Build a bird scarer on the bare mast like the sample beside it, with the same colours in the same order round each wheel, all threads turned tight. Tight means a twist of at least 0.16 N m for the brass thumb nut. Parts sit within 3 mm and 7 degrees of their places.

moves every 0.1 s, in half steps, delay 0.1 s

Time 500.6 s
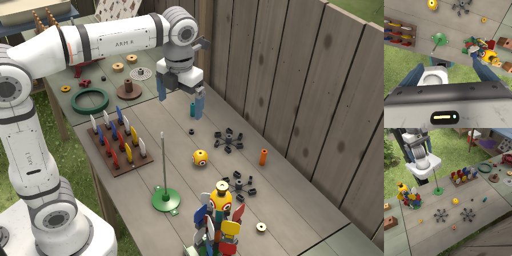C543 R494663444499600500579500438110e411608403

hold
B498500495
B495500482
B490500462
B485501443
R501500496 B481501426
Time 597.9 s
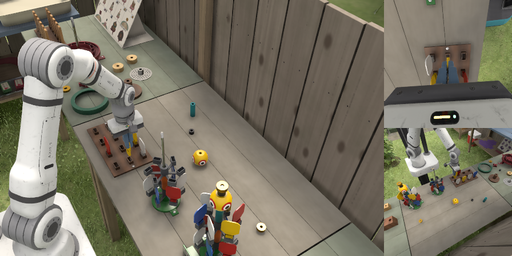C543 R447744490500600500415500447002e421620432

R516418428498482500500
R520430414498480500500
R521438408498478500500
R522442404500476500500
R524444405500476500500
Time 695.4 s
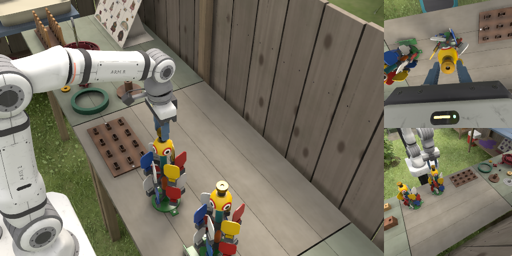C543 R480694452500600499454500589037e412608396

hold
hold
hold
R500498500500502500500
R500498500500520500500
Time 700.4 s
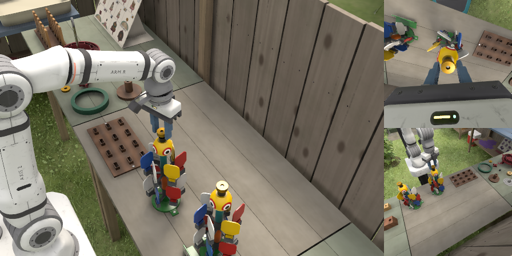C543 R480694452500600499420500560037e412608396

R500500500500440500500
R500498500500416500500
R500498500500400500500
R500500500500396500500
R498500500500394500500
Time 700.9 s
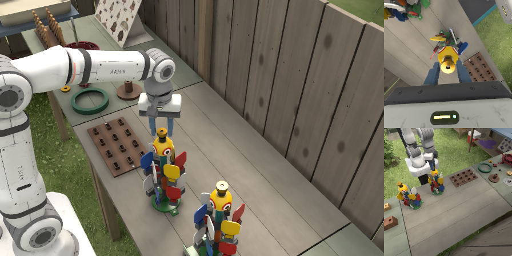C543 R481694452500600499400500496037e412608396

R500500500500394500500
R500500500500394500500
R500500500500394500500
R500500500500394500500
R500500500500396500500
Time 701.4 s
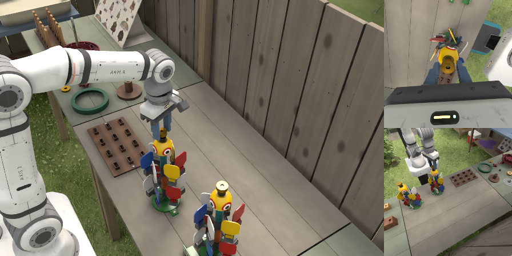C543 R480694452500600500447500415037e412608395

R500500500500396500500
R500500500500394500500
R500498498498394500500
R500498498498394500500
R500500500500394500500
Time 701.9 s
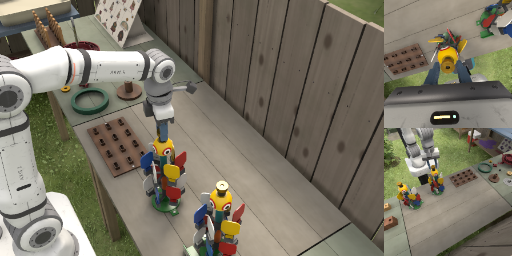C543 R481694452500600500540500408037e412608395

R500500500500394500500
R500500500500394500500
R500500500500394500500
R500500500500394500500
R500500500500394500500
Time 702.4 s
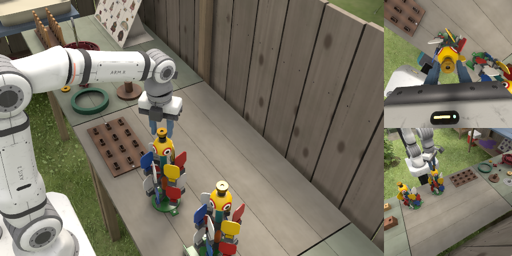C543 R481694452500600500598500482037e412608395

R498500500500396500500
R500500500500396500500
R500498500500394500500
R500498500500394498500
R500500500500394498500
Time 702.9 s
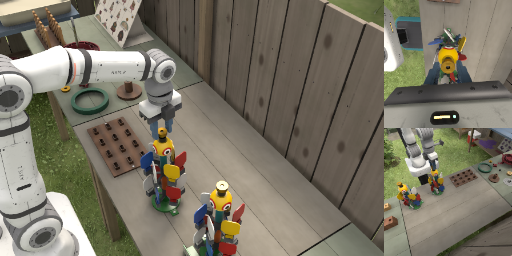C543 R481694452499600500570501571037e412608396

R498500500500394500500
R500500500498394500500
R500500500500394500500
R500500500500406500500
R500500500500428500500
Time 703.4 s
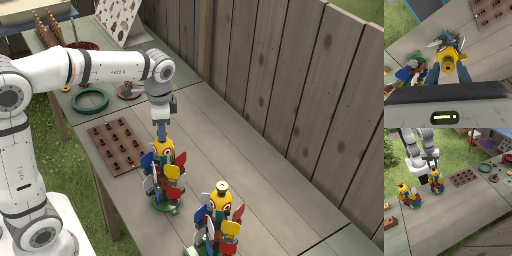C543 R480694452499600500481500598037e412608396

R500500500500454500500
R500500500500480500500
hold
R500498500500500500500
R500498500500500500463
hold
R500500500
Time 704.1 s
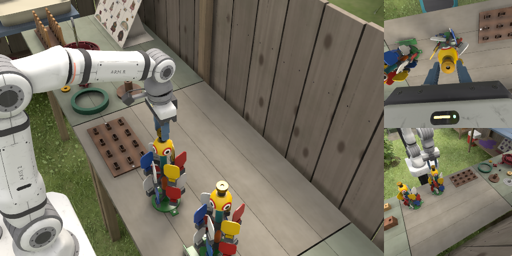C543 R480694452500600499455500589037e412608396

hold
hold
hold
R500500500500512500500
R500500500500532500500
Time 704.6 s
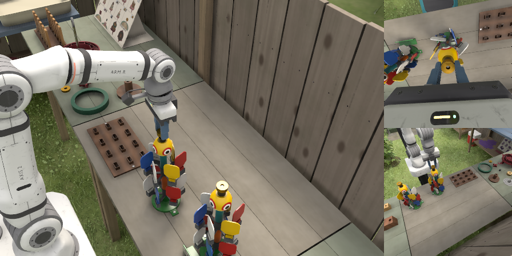C543 R480694452500600499455500589028e412608396

R500500500500558500500
R500500500500584500500
R500500500500600500500
R500500500500606500500
R500500500500606500500
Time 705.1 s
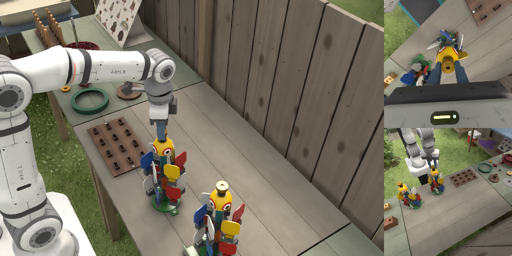C543 R480694452500600499503501600028e412608396

R500500500500606500500
R500500500500606500500
R500500500500606500500
R500500500500606500500
R500500500500606500500
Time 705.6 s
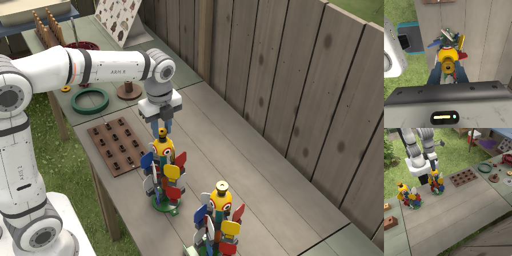C543 R480694452499600500584501554028e412608396

R500500500500606500500
R500500500500606500500
R500500500500606500500
R500500500500606500500
R500500500500606500500
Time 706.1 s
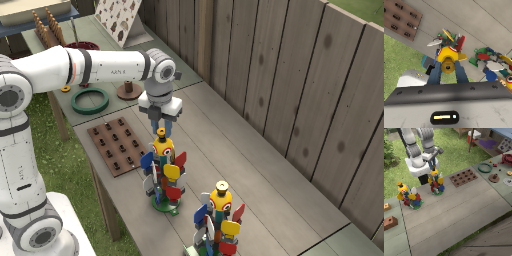C543 R481694452499600500588500452028e412608396

R500500500500606500500
R500500500500606500500
R500500500500606500500
R500500500500606500500
R500500500500606500500
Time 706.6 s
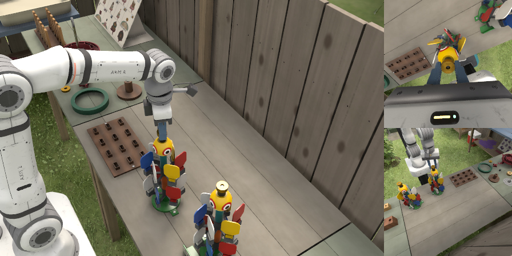C543 R481694452499600500509500400028e412608396

R500500500500606500500
R500500500500606500500
R500500500500606500500
R500500500500606500500
R500500500500606500500
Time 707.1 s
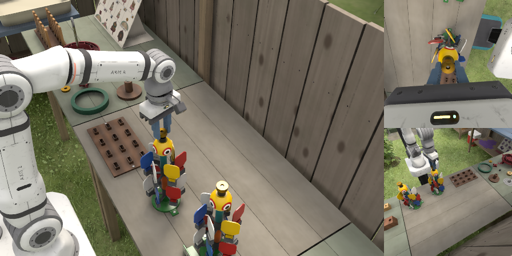C543 R481694452499600500423499437028e412608396

R500500500500606500500
R500500500500606500500
R500500500500606500500
R500500500500594500500
R500500500500572500500
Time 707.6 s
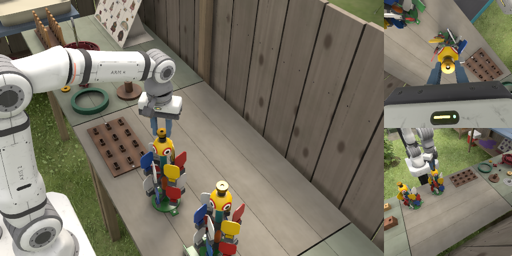C543 R480694452499600500402500519028e412608396

R500500500500546500500
R500500500500522500500
hold
hold
hold
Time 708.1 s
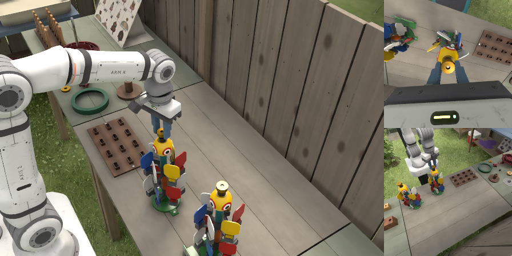C543 R480694452499600500421500562028e412608396

hold
R500502500
hold
hold
R500502500500500500510
R500502500500500500509
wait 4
R500500500500488500500
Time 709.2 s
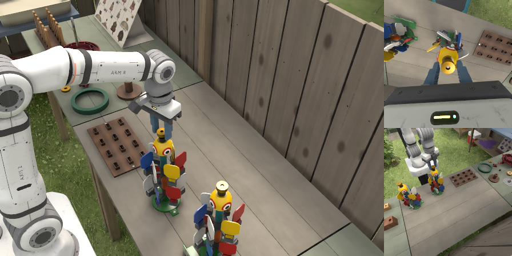C543 R480695452499600500421500562037e412608396

R500500500500466500500
R500500500500440500500
R500500500500416500500
R500500500500400500500
R500500500500396500500
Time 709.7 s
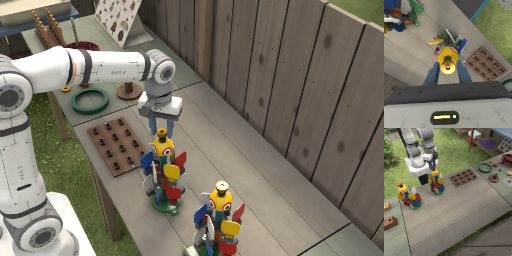C543 R480695452499600499401500516037e412608396

R500498500500394500500
R500498500500394500500
R500500500500394500500
R500500500500394500500
R500500500500394500500
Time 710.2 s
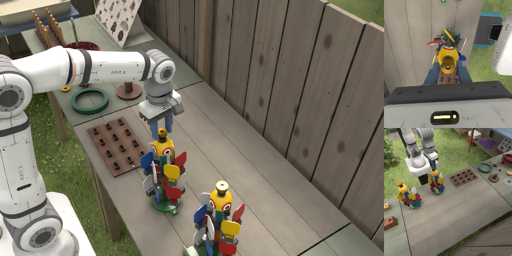C543 R480695452500600499431499427037e412608396

R500500500500394500500
R500500500500394500500
R500500500500394500500
R500500500500396500500
R498500500500396500500
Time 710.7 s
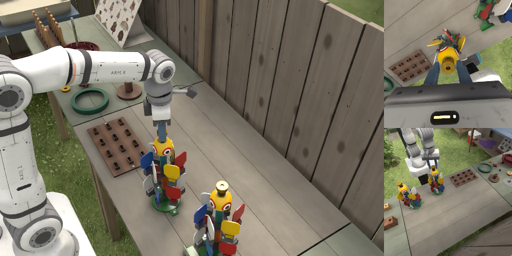C543 R481695452500600500522500402037e412608396

R500500500500394500500
R500498500500394500500
R500500500498394500500
R500500500498394500500
R500500500500394500500
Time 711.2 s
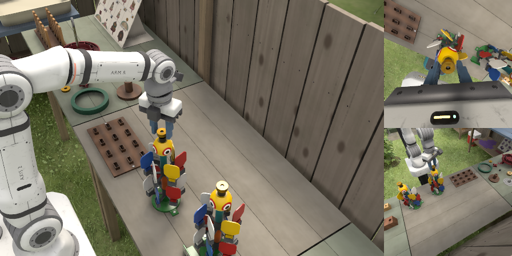C543 R480695452500600499593500463037e412608396

R500498498500394500500
R500500498500394500500
R500500500500394500500
R500500500500394500500
R500500500500394500500
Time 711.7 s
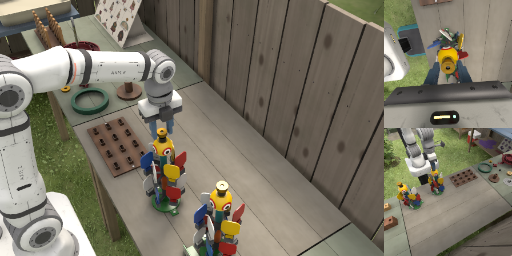C543 R481695452500600499588501548037e412608396

R498500500500394500500
R500500500500394500500
R500498500500394500500
R500498500500394500500
R500500500500406500500
